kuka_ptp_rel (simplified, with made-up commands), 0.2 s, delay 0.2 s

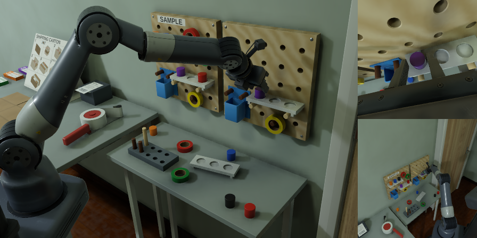R joints 65 48 56 36 43 127, 433 -601 317, 60 -37 -71, -52 -85 0, 40. Torso joints 501. Camera -618 -588 793, 85 20 -48, 19 -98 -8

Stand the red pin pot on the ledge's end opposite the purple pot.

PTP_REL {A1 2.45, A2 -1.21, A3 5.41, A4 4.21, A5 -1.09, A6 -6.71}
